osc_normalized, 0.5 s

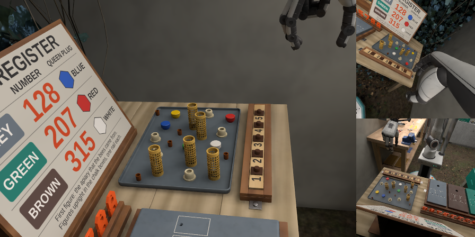R 413 -302 219, -3 1 -100, 100 -2 -3, 73, tips 22 19 177, 34 115 178, 9 111 178, -14 57 93, -30 55 85. Camera 479 542 498, 28 -82 -50, -96 -27 -9

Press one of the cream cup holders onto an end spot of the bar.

[0.527, -0.068, -0.271, -0.005, 0.006, -0.010, 0.52, 0.000, 0.094, 0.000, 0.000, -0.139, 0.001, 0.000, -0.118, 0.001, 0.000, 0.000, 0.000, 0.000, 0.000, 0.000]
